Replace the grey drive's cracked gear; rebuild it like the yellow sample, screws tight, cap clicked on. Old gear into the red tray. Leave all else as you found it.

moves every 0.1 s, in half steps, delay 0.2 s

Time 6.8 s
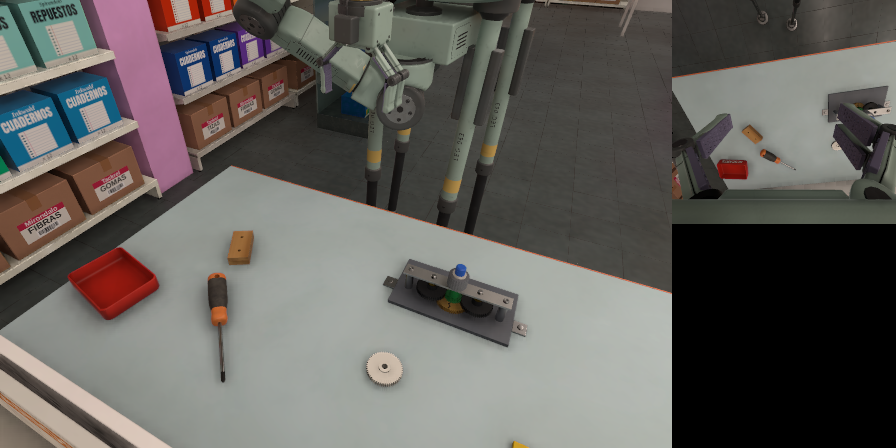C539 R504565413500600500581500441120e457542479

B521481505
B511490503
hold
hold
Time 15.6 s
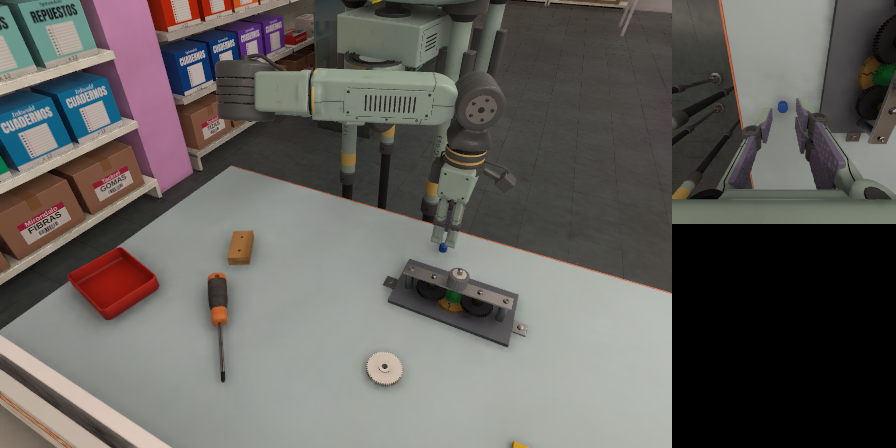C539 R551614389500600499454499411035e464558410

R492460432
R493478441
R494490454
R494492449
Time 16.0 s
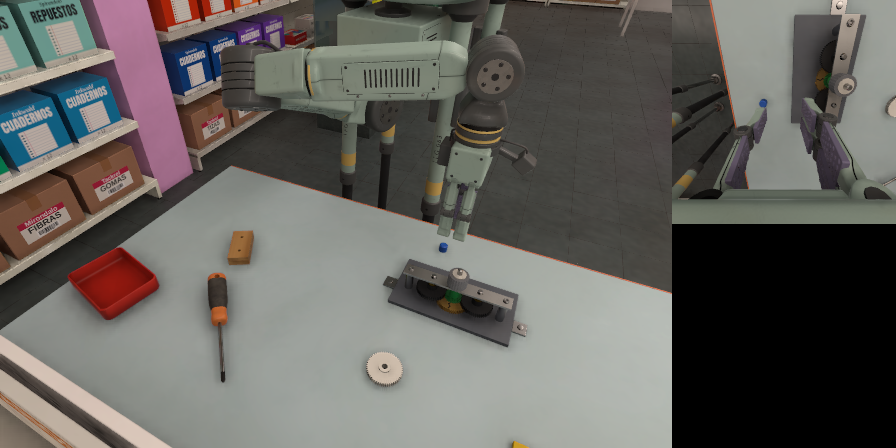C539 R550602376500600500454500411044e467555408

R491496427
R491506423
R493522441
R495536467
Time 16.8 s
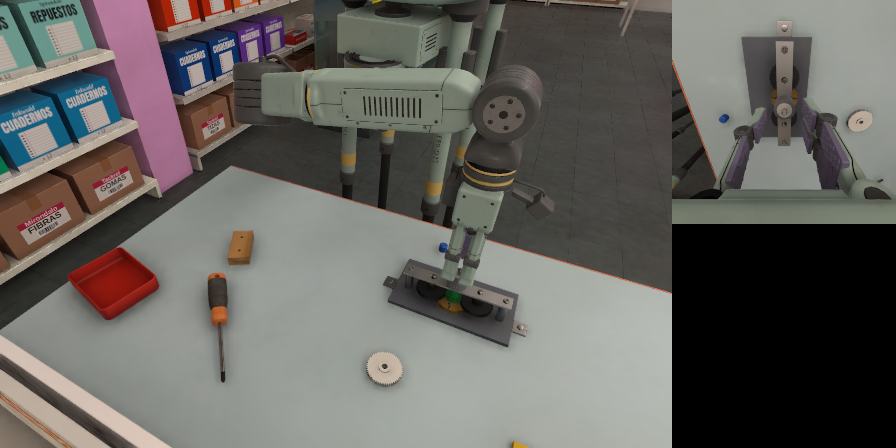C539 R548608357500600500454500411044e471561402

hold
hold
hold
R500500500500500500483
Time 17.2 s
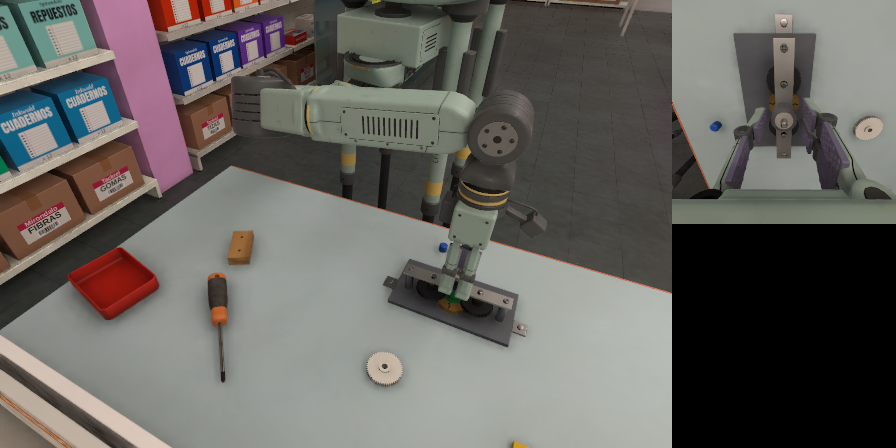C539 R548613357500600499454499411044e470563402

hold
hold
hold
hold
hold
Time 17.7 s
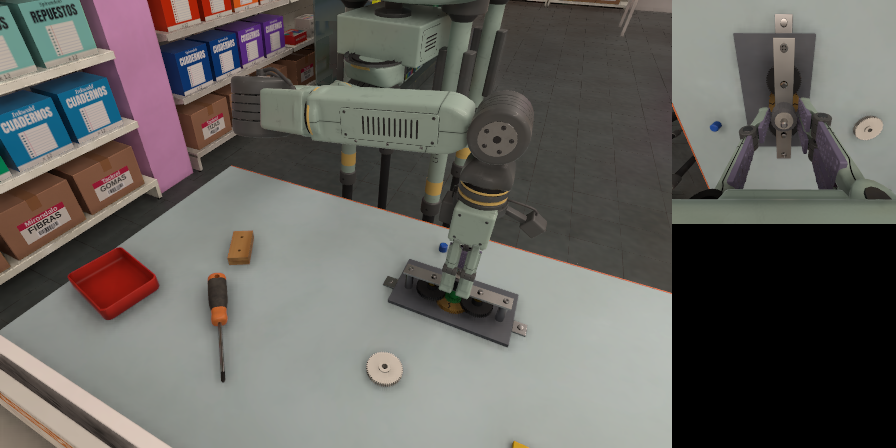C539 R548613357500600499454499411030e470563402

hold
R500500500500500500496
hold
hold
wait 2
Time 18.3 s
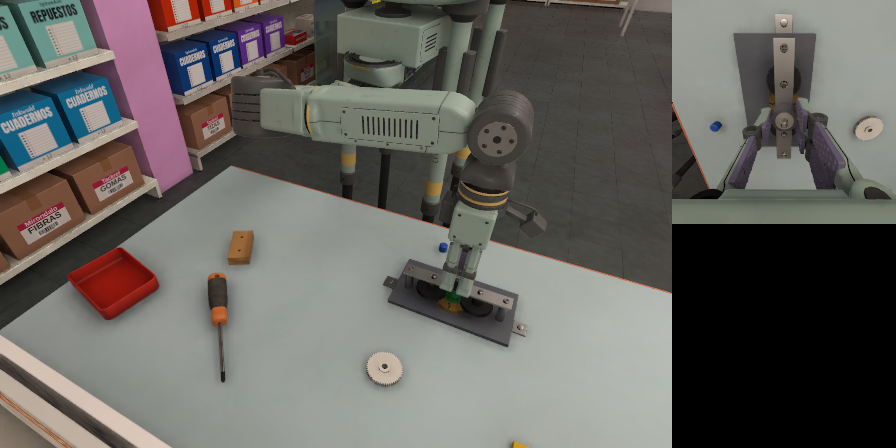C539 R548613357500600499454499411029e470563402

R500484500
R500466500
R500448500
R501440497
R510450489
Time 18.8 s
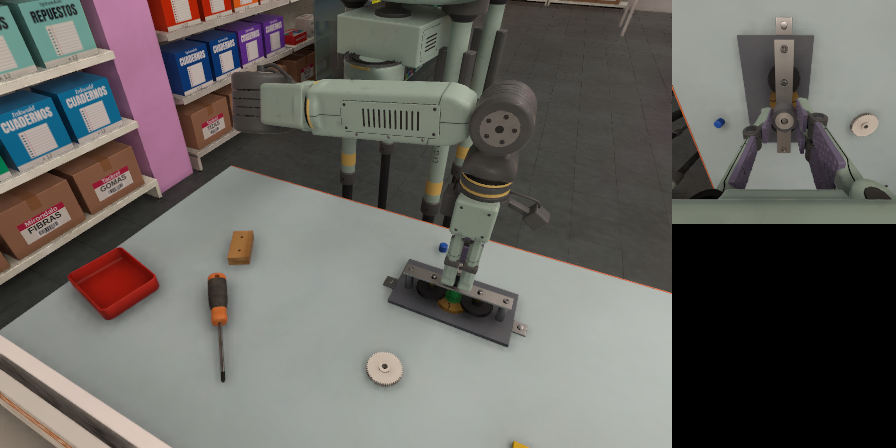C539 R548607357500600499454499411029e471560403

R520464475
R537488454
R551506439
R549514442
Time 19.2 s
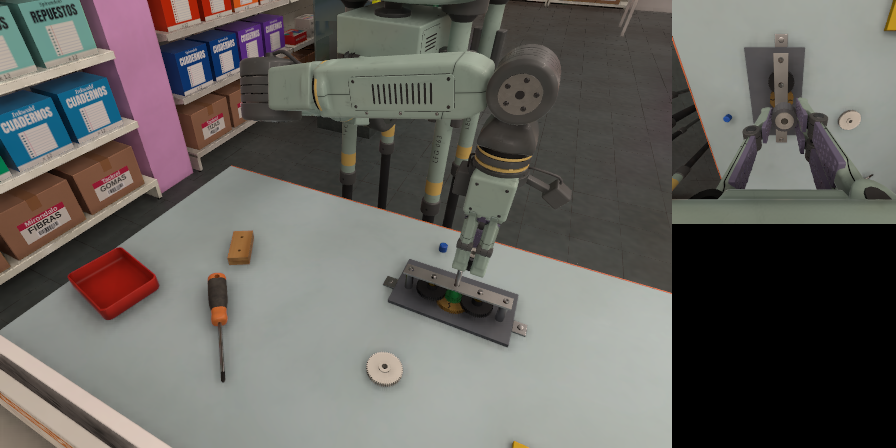C539 R552599352500600500454500411029e478557400

R539516453
R527516464
R526518467
R536530456
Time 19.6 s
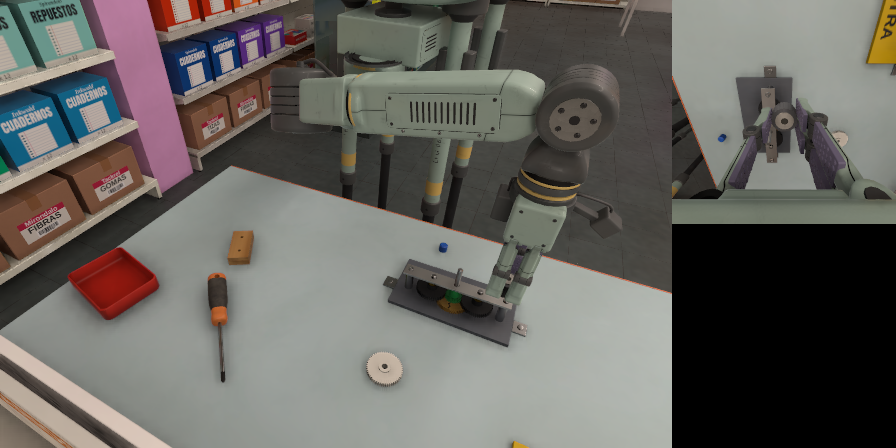C539 R560602342500600500454500411029e489559394

R545546445
R544566446
R535580454
R522574471
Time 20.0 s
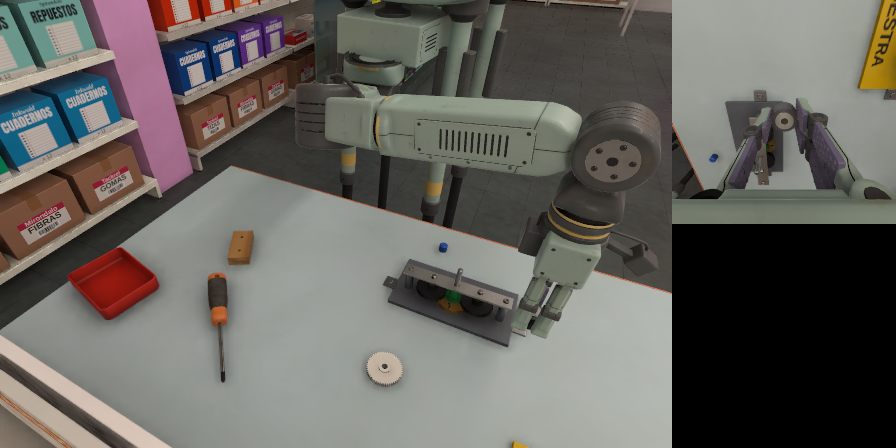C539 R568611332499600500454500411029e500564388

R511558488
R502538496
R500524500
hold
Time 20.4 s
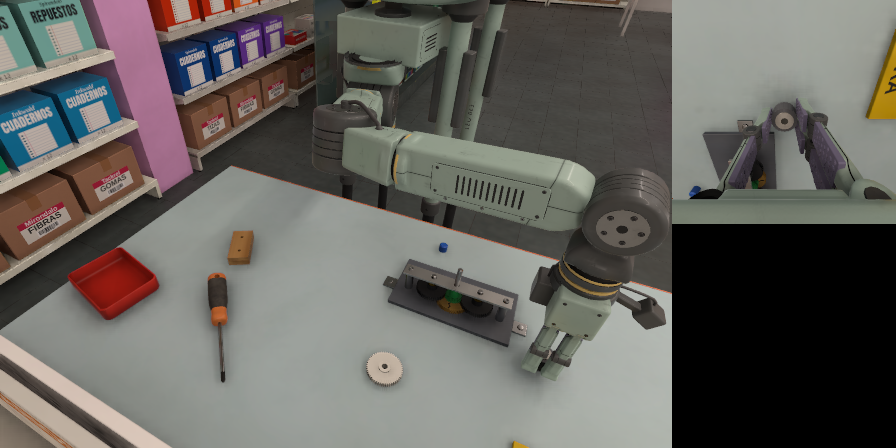C539 R571624328500600500454499411029e502570386

hold
hold
R500500500500500500515
hold
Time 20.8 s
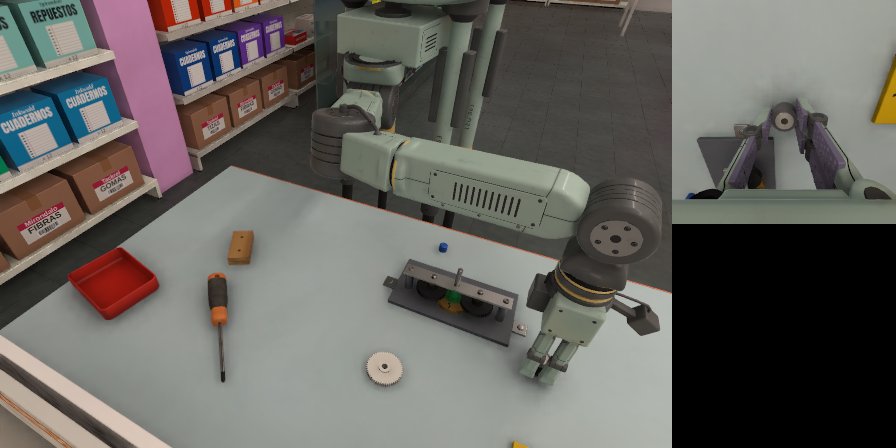C539 R571625328500600499454499411029e502571386

hold
hold
hold
R500492500
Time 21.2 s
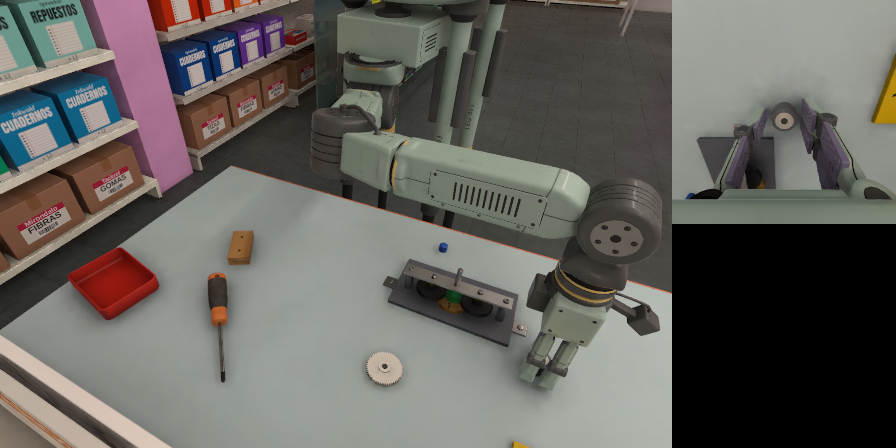C539 R571625328500600499454499411044e502571386

R500482500
R500468500
R496458500500500500512
R482448505500502500500
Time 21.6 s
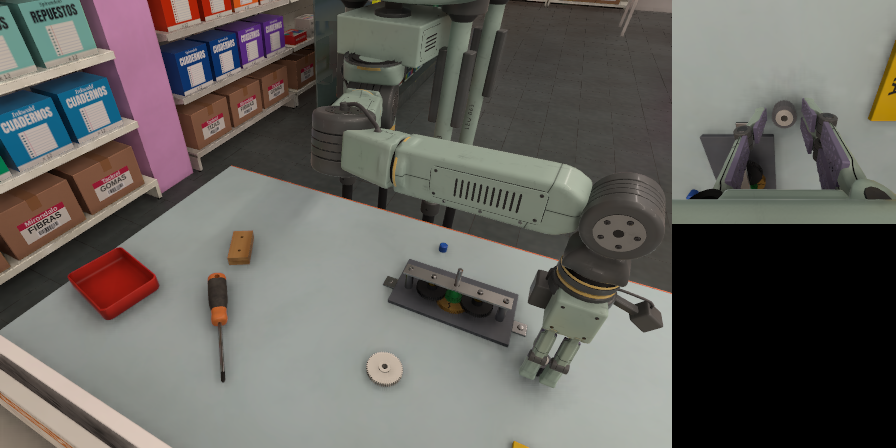C539 R571622328500600499454499411044e502569386

R462444511500508500500
R429454519500514500500
R406468525502518499500
R390482528502520499500
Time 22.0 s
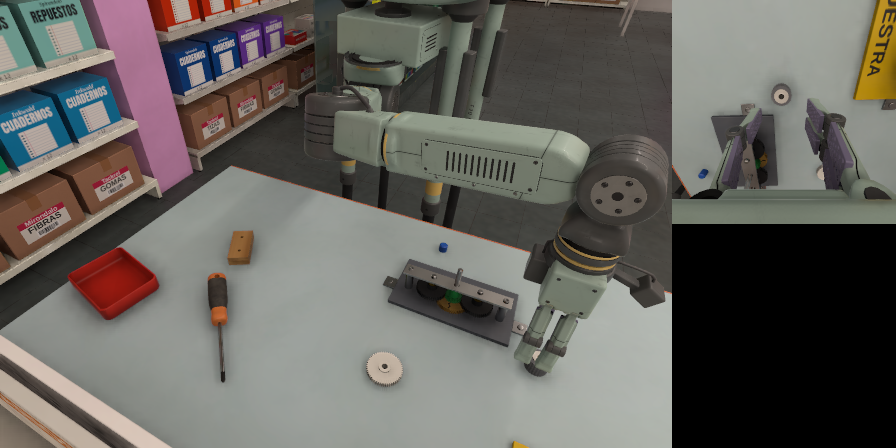C539 R564611330500600499449499414056e496564389

R388490529502522499500
R388498529501522502500
R386500531501522502500
R386500531503522501500
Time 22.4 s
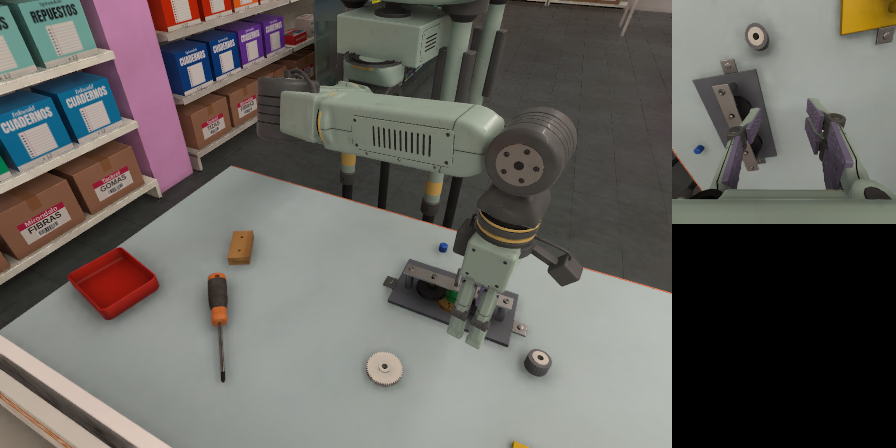C539 R541609336500600499437499422056e477561398

R388498529502522499500
R388498529500522500500
R388498529500522500500
R390500528503522501500e444508560
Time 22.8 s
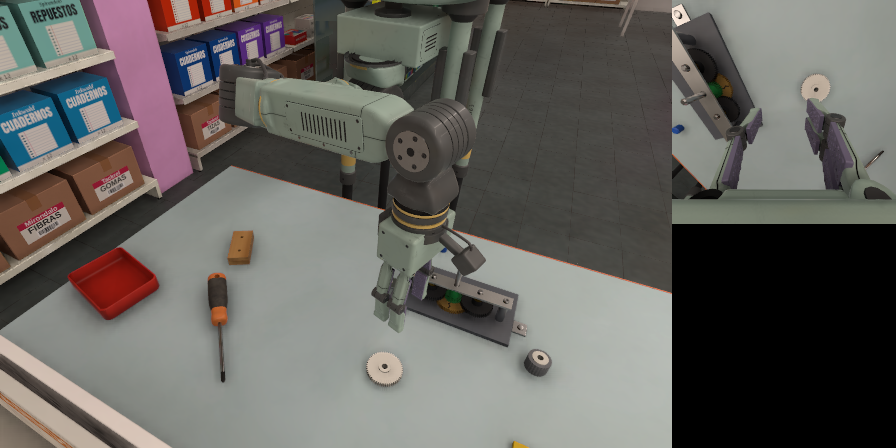C539 R517608342500600499425500433056e460561411

R390500528503520501500
R388500529501522502500
R388498529500522500500
R391498527500522500500
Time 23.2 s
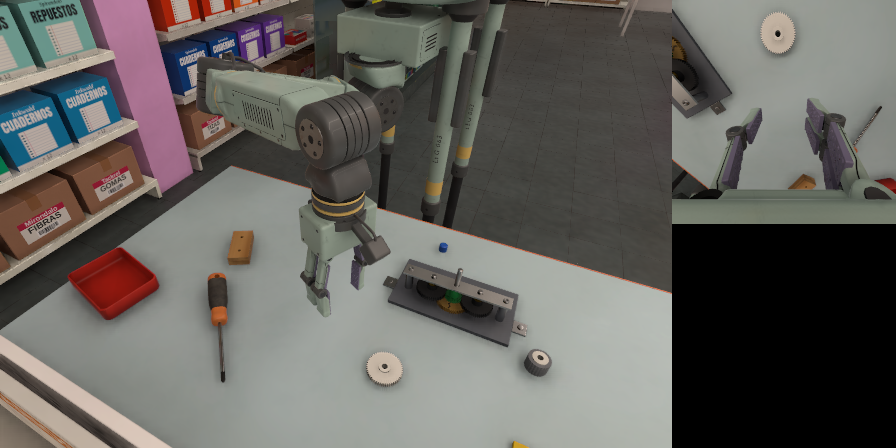C539 R494608348500600499416500446056e449562425

R388500529501522502500
R391502530501520502500
R390504528501520502500
R391512527500520500500
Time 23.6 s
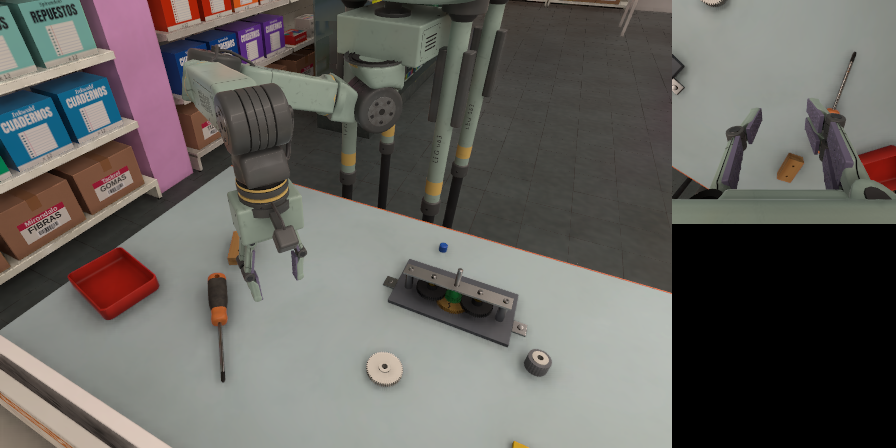C539 R472608354500600499409500459056e442563438

R400520526500520500500
R429528519500514500500
R462528511501508502500
R485520503
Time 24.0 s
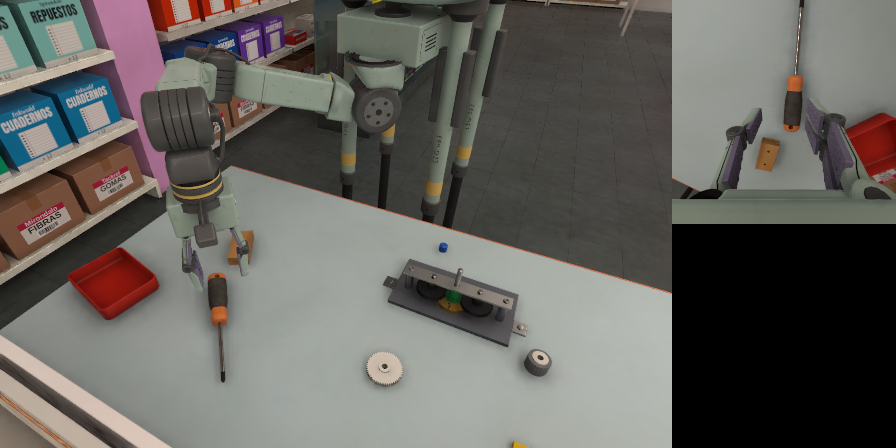C539 R452612359501600499404501472056e437566447

hold
R500500500
hold
R500502500500500500494
R503514498
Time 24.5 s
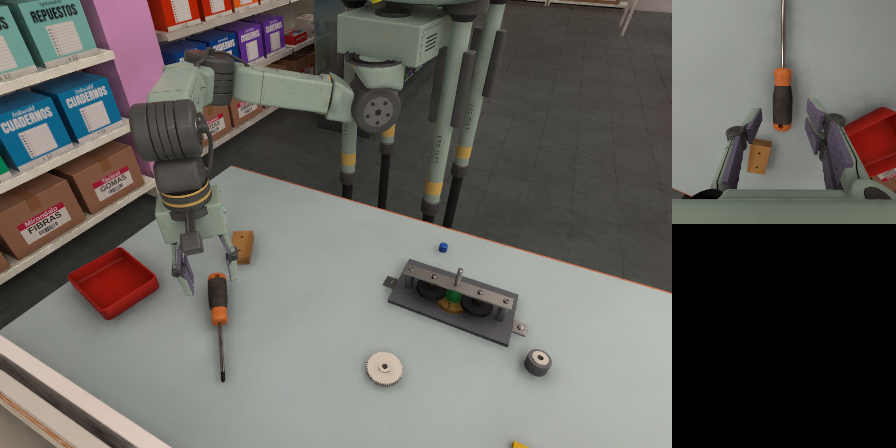C539 R450614359500600500404500473056e437567448

R505528497500502500500
R503538498
R500538500
R500536500
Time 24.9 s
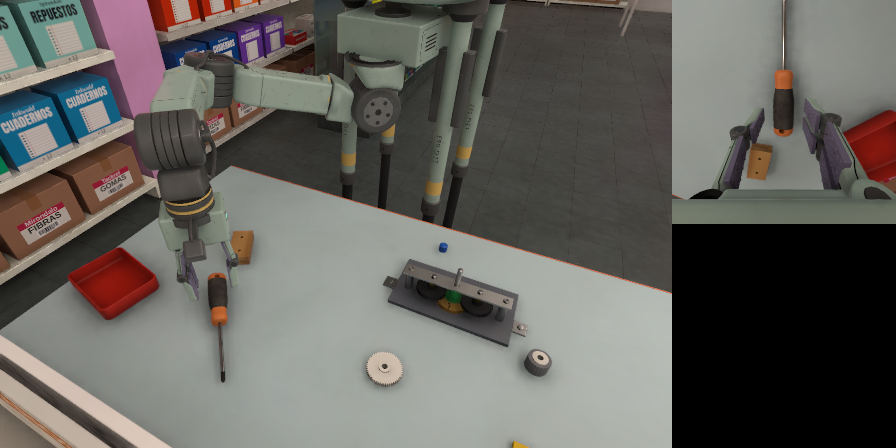C539 R450619359500600500403500474050e437569447

R500530500
R500522500
R500514500
R500510500
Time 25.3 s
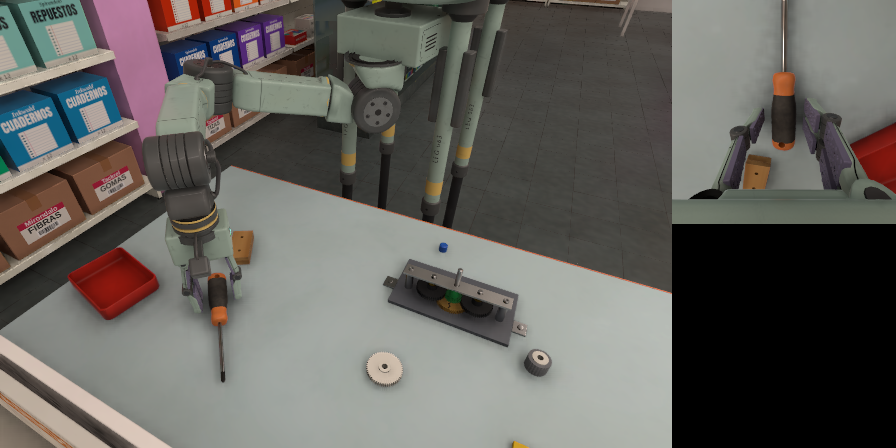C539 R450625359500600500403500474050e436572448

R500508500
R500506500
hold
hold
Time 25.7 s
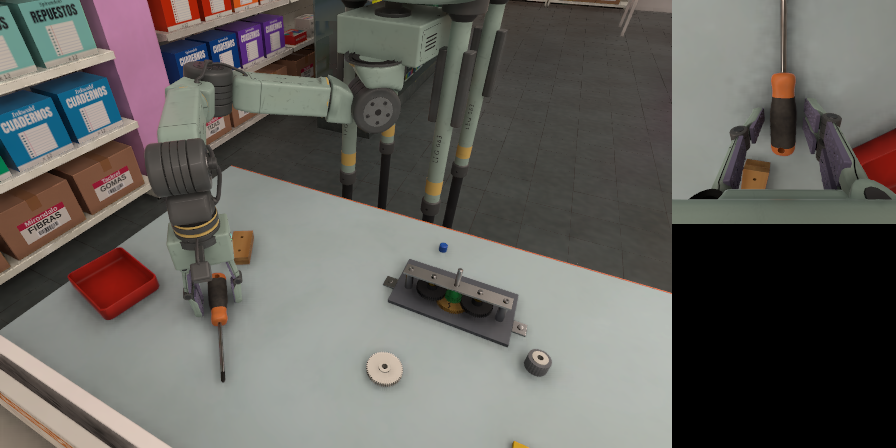C539 R450627359500600500403500474050e436573448

R500500500500500500490
R500496500500500500490
R500496500500500500460
R500498500500500500460
R500500500500500500461
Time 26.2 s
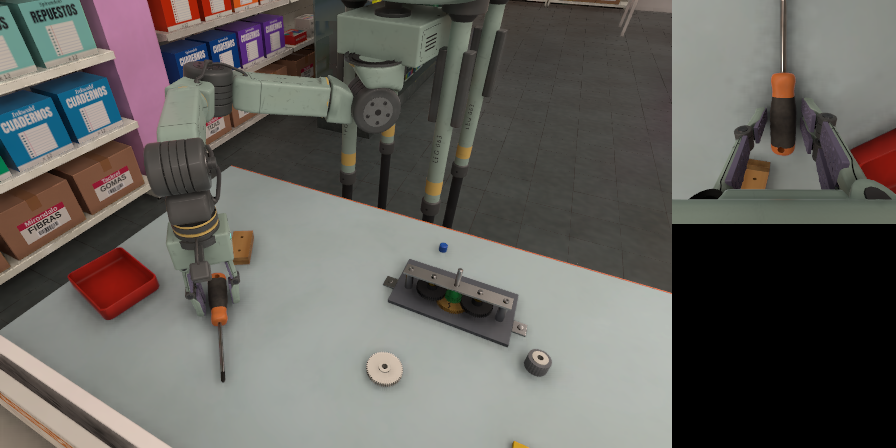C539 R450626359500600500403500474039e436572448

hold
hold
hold
hold
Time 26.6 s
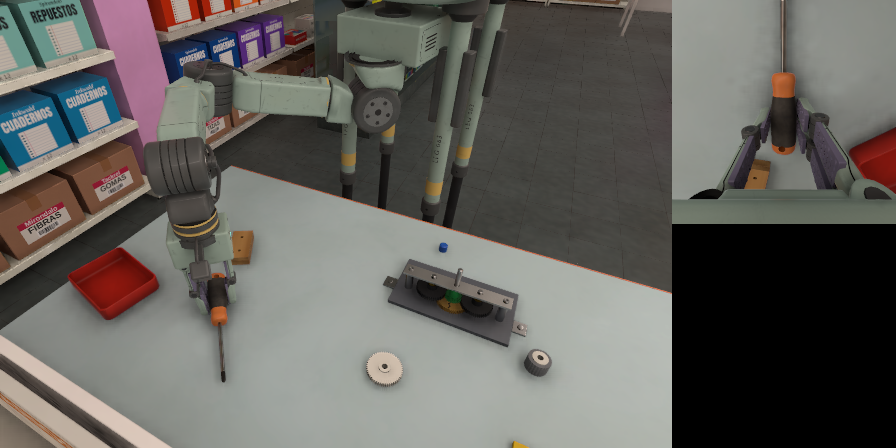C539 R450626359500600500403500474031e436572448

hold
hold
R502486499
R508474497500496500500
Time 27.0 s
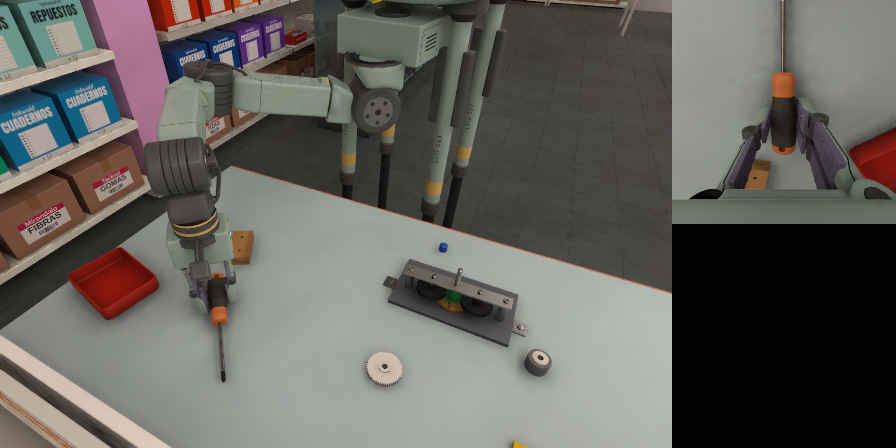C539 R450626359500600500403500474031e436572448

R527462487500480500500
R550458475500464500500
R576456463500446500500
R591460456500436500500
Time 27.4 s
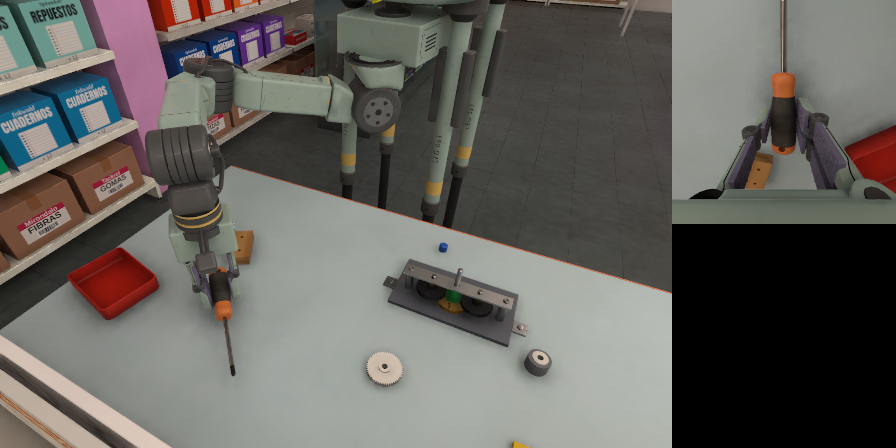C539 R455619356500600500408500462031e437569444

R599462450498430501500
R599466450498430501500
R602470451501426502500
R600472452503428505500
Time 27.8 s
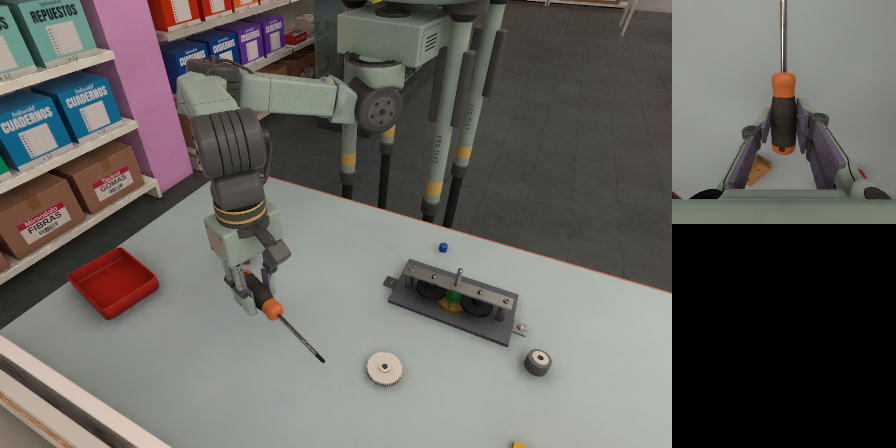C539 R475612347500600500436499423031e444566430

R602474451506428513500
R597476451505428523500
R594478451502430529500
R591480453500432533500
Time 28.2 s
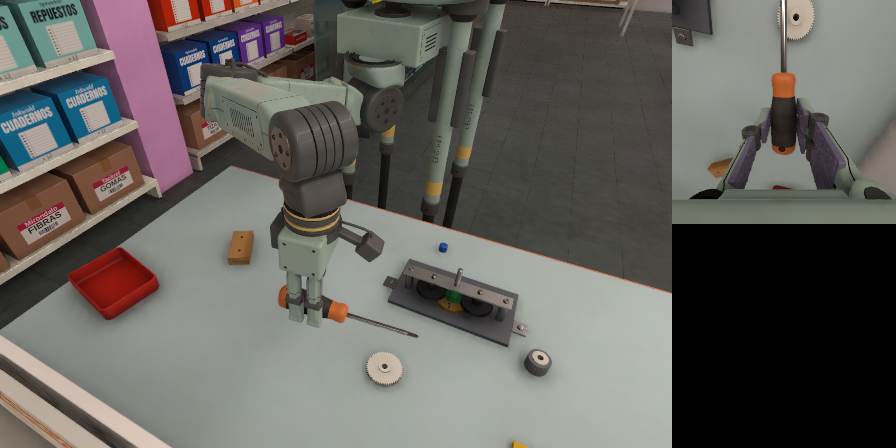C539 R496606337490599502484500401031e458562413

R596480453496432534500
R594480451491432534500
R592482450487432532500
R593482452485432531500
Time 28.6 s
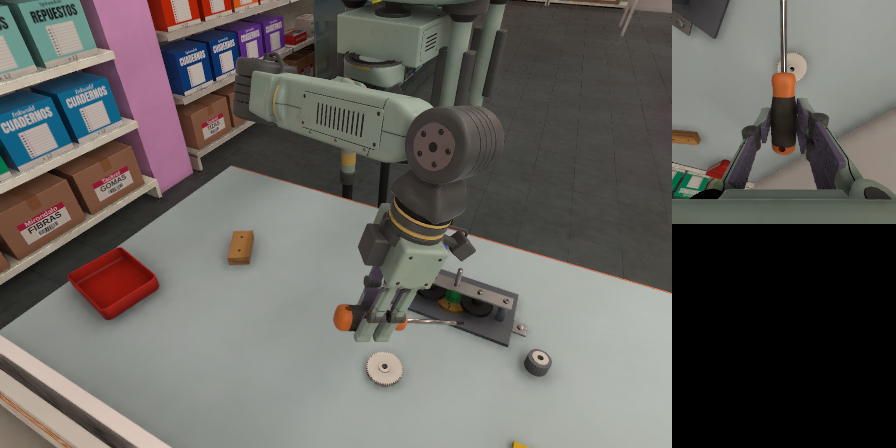C539 R515602327468594489532500405031e476556401

R594484451480432527500
R594488451476432525500e532498484
R586496456475438521500e515522483
R575506466479446516500e505530485
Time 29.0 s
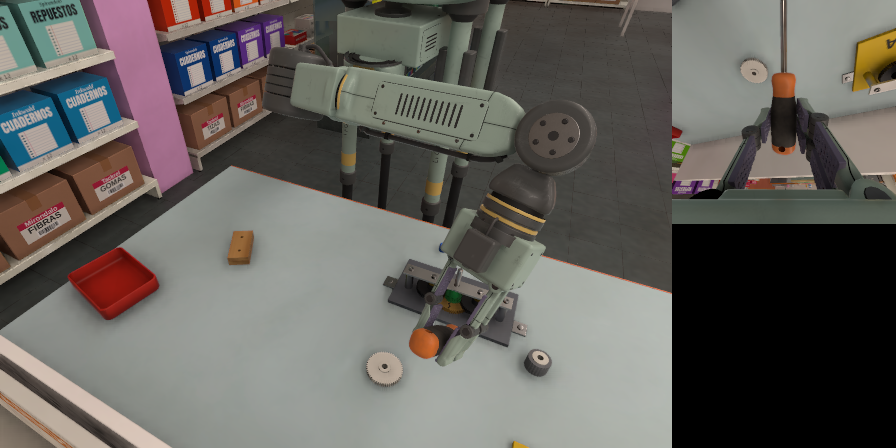C539 R535599317461583459573500431031e487553397

R556514483484464508500e499522491
R532516501491482504500e495512496
R512518511497494499500e493508500
R506516513502498499500
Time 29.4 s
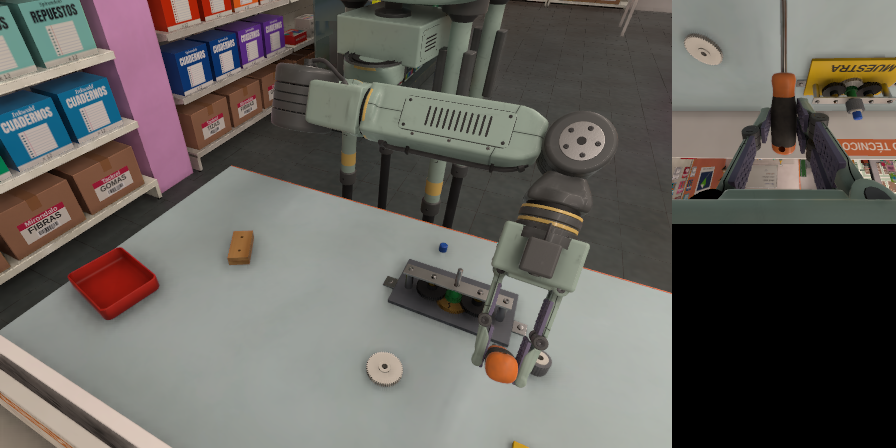C539 R547601313468574440588500453031e488557394

R508502516508500495500
R511486521516500492500
R514476525523500488500
R515474531528500484500
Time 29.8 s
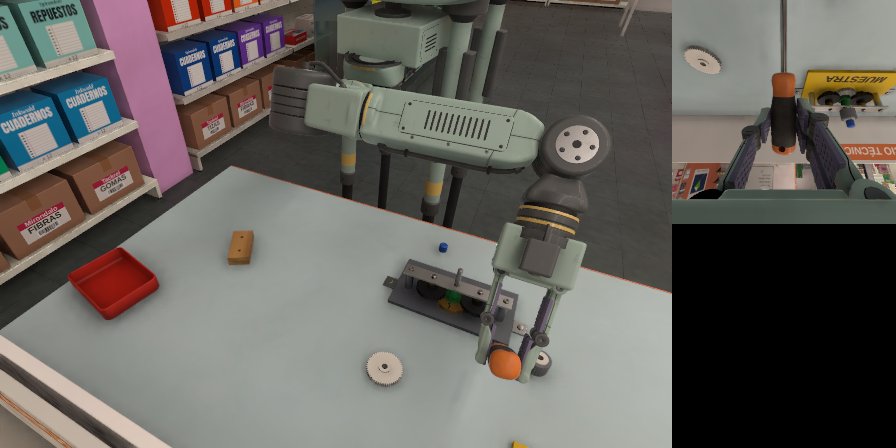C539 R549602316471577444589500454031e487558395

R517476534531500485500
R521478536532500484500
R521480536531502482500
R521484536531502482500e511494498
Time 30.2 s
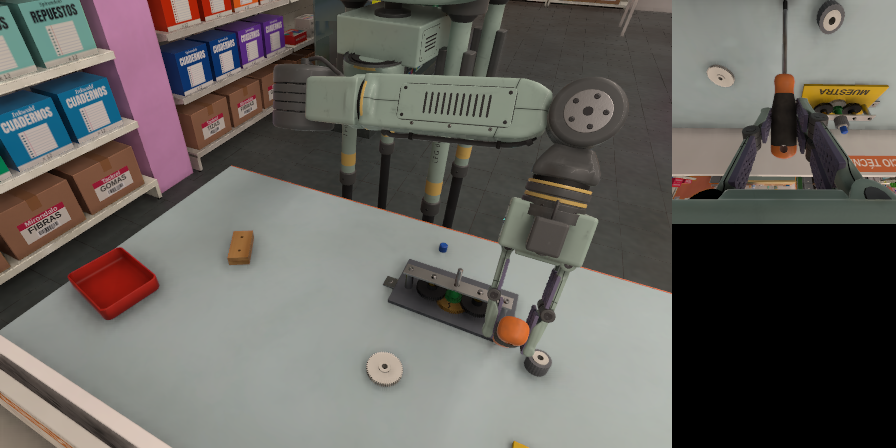C539 R552596322479589460589500454030e489557394

R522488538531500482500
R522492541532500484500
R522496541532500484500
R519502537531500485500
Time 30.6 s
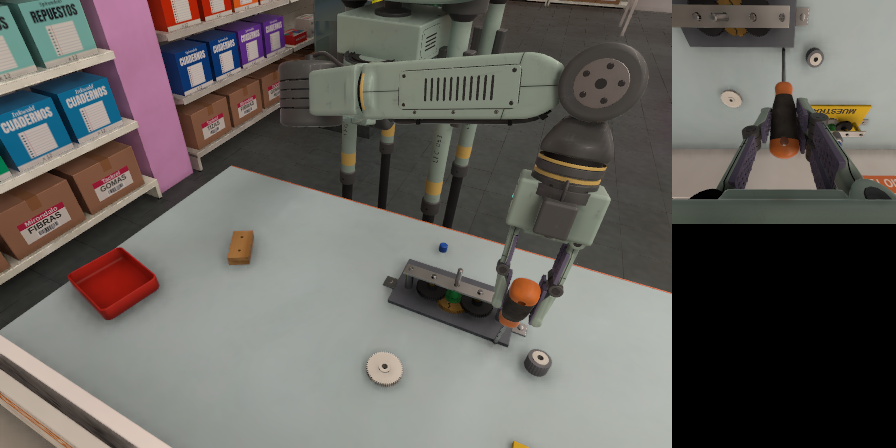C539 R556592330490597480589500454030e491556394

R520504535528500484500
R516506528523500488500
R510508515515500493500
R504508507
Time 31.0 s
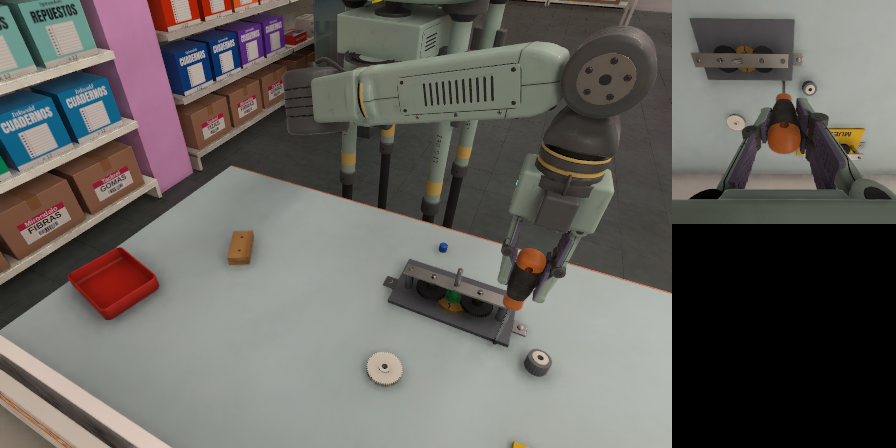C539 R559591337499600497589500454030e493558392

hold
hold
R499500498
R500492500503504498500
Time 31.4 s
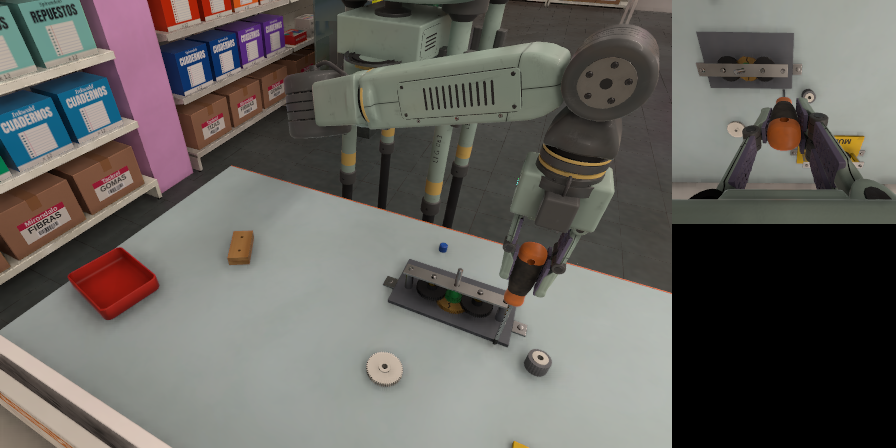C539 R560591338500600500589500455029e493559392

R500488500502520499500
R501486502500540500500
R501486502500570500500
R499484503500594500500
